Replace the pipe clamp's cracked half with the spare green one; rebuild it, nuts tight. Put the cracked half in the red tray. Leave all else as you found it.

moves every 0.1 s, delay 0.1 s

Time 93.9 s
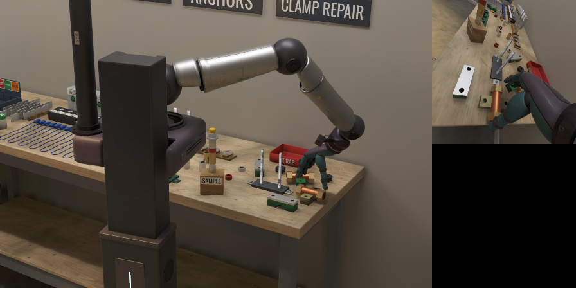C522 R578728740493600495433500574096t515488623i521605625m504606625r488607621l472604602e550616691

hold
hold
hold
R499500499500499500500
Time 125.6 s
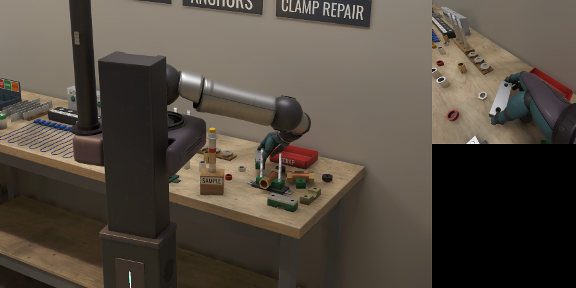C522 R541729794450587501501500600087t514499626i522602625m504601626r488597622l472596607e549651686

R503447481500476500500e504479503
R505453473500468500500e502484509
R506459469500464500500t504545497i498466502e501485516
R506465466500462501500e499488519
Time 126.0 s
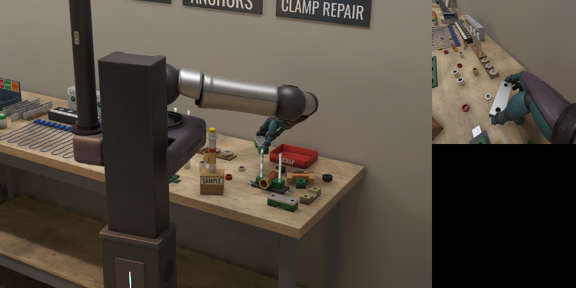C522 R542713788452587488476500597087t514499626i522602625m504601626r488597622l472596607e550645688

R506469464500461501500
R507473461500461501500
R507476458500462500500
R507481457500465500500
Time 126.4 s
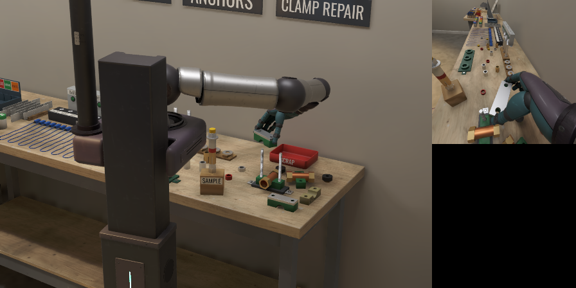C522 R545704776461587470439500579086t514499626i521601625m505600626r488597622l472596607e550641693

R507488458500470500500
R505499466499477501500
R504508476499485501500
R501510487499491500500
